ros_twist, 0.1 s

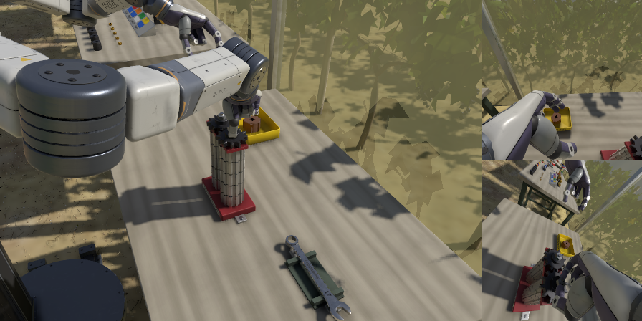R 544 -229 221, 0 0 -100, 42 91 0, 5, tips 18 32 106, 19 60 109, 6 44 63, -10 42 56, -22 41 52. L 575 40 293, 15 -55 -82, -96 -26 0, 69, tips 15 -5 124, 24 -89 126, 6 -89 125, -10 -40 66, -21 -39 59. Base. Camera 274 -877 677, 32 73 -61, 92 -40 1

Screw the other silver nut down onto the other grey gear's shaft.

right_twist: {linear: {x: -0.005, y: 0.000, z: 0.000}, angular: {x: 0.00, y: 0.03, z: -1.27}}
right_gripper: {position: 0.000}
right_thumb: {thumb_x: 0.000, thumb_y: 0.000, thumb_z: 0.000}
right_index: {index_x: 0.000, index_y: 0.000, index_z: 0.000}
right_middle: {middle_x: 0.000, middle_y: 0.000, middle_z: 0.000}
right_ring: {ring_x: 0.000, ring_y: 0.000, ring_z: 0.000}
right_little: {little_x: 0.000, little_y: 0.000, little_z: 0.000}
left_twist: {linear: {x: 0.000, y: 0.000, z: 0.000}, angular: {x: 0.00, y: 0.00, z: 0.00}}
left_gripper: {position: 0.068}
left_thumb: {thumb_x: 0.000, thumb_y: 0.000, thumb_z: 0.000}
left_index: {index_x: 0.000, index_y: 0.000, index_z: 0.000}
left_middle: {middle_x: 0.000, middle_y: 0.000, middle_z: 0.000}
left_ring: {ring_x: 0.000, ring_y: 0.000, ring_z: 0.000}
left_little: {little_x: 0.000, little_y: 0.000, little_z: 0.000}
cmd_vel: {linear: {x: 0.000, y: 0.000}, angular: {z: 0.00}}
